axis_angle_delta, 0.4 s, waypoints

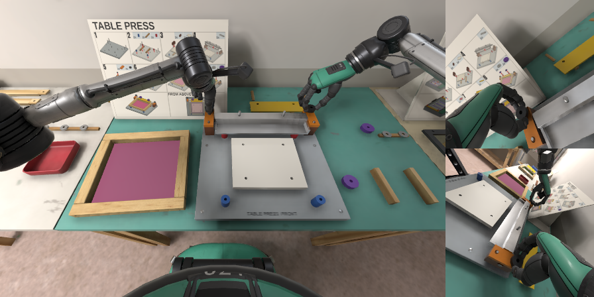R 556 -287 89, -1 -1 -100, 6 100 -1, 20, tips 14 30 124, 25 65 125, 6 65 125, -10 40 58, -21 41 53. L 554 44 87, -1 2 -100, -100 -1 1, 20, tips 16 -29 124, 24 -64 125, 6 -65 125, -10 -40 60, -21 -40 54. Base. Head 0 46. Camera 143 0 441, 57 0 -82, 0 -100 0

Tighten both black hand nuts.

right position: -0.1 0.0 0.0; rotation: 0.00 0.00 -1.00 48.0; gripper: 0.5; thumb: 0.4 2.3 -0.8; index: -0.3 -1.3 -0.4; middle: 0.0 -1.2 -0.5; ring: -0.1 0.1 -0.1; little: 0.0 0.1 -0.2
left position: 0.0 0.1 0.0; rotation: -0.01 0.01 -1.00 47.2; gripper: 0.5; thumb: 0.1 -2.3 -0.8; index: -0.2 1.4 -0.4; middle: 0.0 1.2 -0.4; ring: 0.0 0.0 -0.3; little: 0.0 -0.1 -0.3
base: 0.0 0.0 0.0
